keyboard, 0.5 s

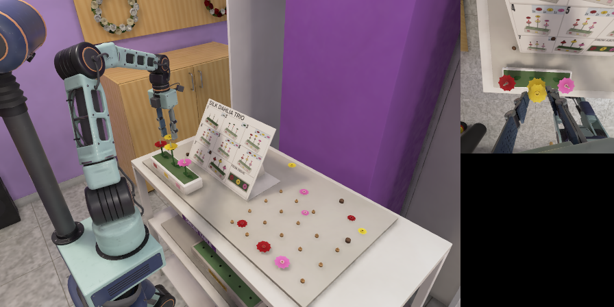R -274 590 1116, 0 100 0, 84 0 -55, 44. Base. Camera 819, -2 53 85, 100 4 0

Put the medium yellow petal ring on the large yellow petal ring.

> a1 f22 w2 x5
